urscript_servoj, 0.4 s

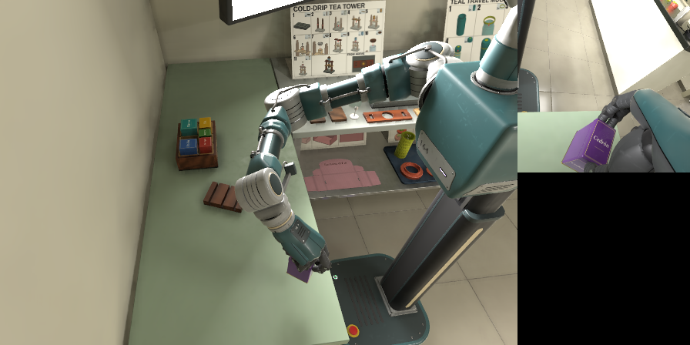R joints 67 15 -74 92 102 -87 -68, 397 109 128, 0 -1 -100, -79 62 -1, 51, tips 15 14 124, 23 80 125, 7 80 125, -10 40 59, -21 40 53. Torso joints 705. Base. Camera 544 430 787, -10 -66 -74, -99 15 0
servoj([1.1629, 0.2665, -1.2878, 1.6096, 1.7720, -1.5133, -1.1894])
rq_move(120)
set_thumb([0.015, 0.014, 0.124])
set_index([0.023, 0.080, 0.125])
set_middle([0.007, 0.080, 0.125])
set_ring([-0.010, 0.040, 0.059])
set_little([-0.021, 0.040, 0.053])
set_torso([0.705])
set_base([0.000, 0.000, 0.0000])

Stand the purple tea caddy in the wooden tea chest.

servoj([1.1481, 0.5599, -1.2057, 1.7399, 1.7612, -1.3869, -0.9743])
rq_move(158)
set_thumb([0.016, 0.031, 0.121])
set_index([0.023, 0.071, 0.124])
set_middle([0.007, 0.071, 0.123])
set_ring([-0.010, 0.041, 0.057])
set_little([-0.021, 0.041, 0.052])
set_base([0.000, 0.000, -0.0002])
